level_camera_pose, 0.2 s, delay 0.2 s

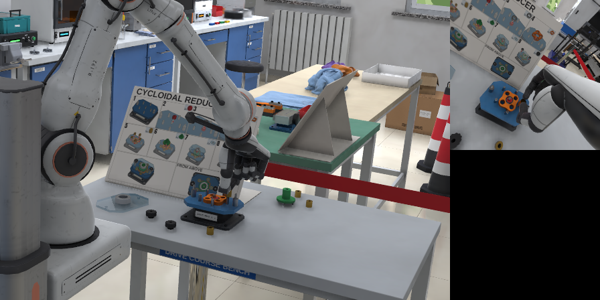R 60 631 1840, -9 99 5, 39 -2 92, 2, tips 25 46 155, 26 78 157, 9 62 95, -14 60 84, -31 58 76. Base. Camera 1565, 2 27 96, 100 -7 0
R515658710491599505539498592002t500500500i500500500m500500500r500500500l500500500 B500500500

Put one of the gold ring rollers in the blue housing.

R515660710491599505539498592000t501504499i500497499m500501498r500501498l500500499
